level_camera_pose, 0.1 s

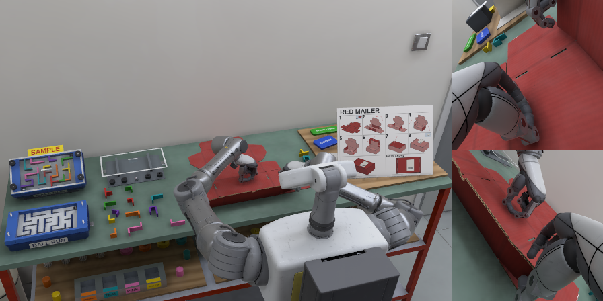R 272 1237 1533, -11 98 16, -70 -19 69, 17, tips 16 27 122, 17 74 124, 7 47 80, -11 44 71. L 106 1272 1604, 0 100 0, -90 0 -44, 0, tips 19 -44 119, 21 -54 119, 7 -48 68, -11 -47 60. Base. Camera 1274, 1 57 82, 100 -1 0
R568809633489598516430481569017t500500500i500500500m500500500r500500500 L526818651500600500410500456000t500500500i500500500m500500500r500500500 B500500500

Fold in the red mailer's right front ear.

R565807637487598514420481558016t500501500 L526822650500600500410500456000t501483494i503515492r500501500
